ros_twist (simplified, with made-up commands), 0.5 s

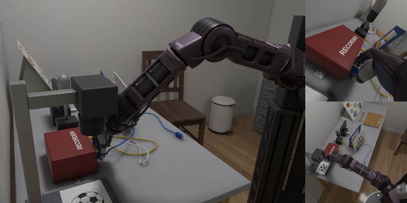R 245 -701 51, 10 -14 -99, -79 -61 1, 30, tips 13 18 104, 17 61 105, 3 61 105, -10 61 102, -23 63 92. Base. Camera 835 -462 445, -93 -14 -35, -16 99 4

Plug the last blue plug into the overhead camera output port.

twist: {linear: {x: -0.018, y: 0.022, z: 0.047}, angular: {x: 0.00, y: 0.00, z: 0.00}}
gripper: {position: 0.031}
thumb: {thumb_x: 0.000, thumb_y: 0.000, thumb_z: 0.000}
index: {index_x: 0.000, index_y: 0.000, index_z: 0.000}
middle: {middle_x: 0.000, middle_y: 0.000, middle_z: 0.000}
ring: {ring_x: 0.000, ring_y: 0.000, ring_z: 0.000}
little: {little_x: 0.000, little_y: 0.000, little_z: 0.000}
cmd_vel: {linear: {x: 0.000, y: 0.000}, angular: {z: 0.000}}
